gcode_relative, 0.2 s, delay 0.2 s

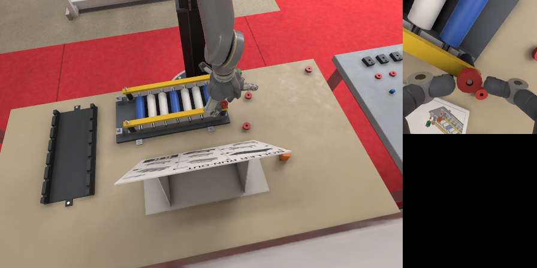R 565 28 947, -6 9 -99, -57 82 10, 32, tips 0 -29 157, 30 116 165, 0 26 160, -30 123 159. Base. Camera 988 -84 1594, -44 2 -90, 11 99 -3

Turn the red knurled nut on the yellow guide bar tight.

G91 G1 X-0.5 Y-0.4 Z-2.0 A-1.7 B-2.7 C21.7 S31.9
M100 (index) 0.0 3.1 -3.5
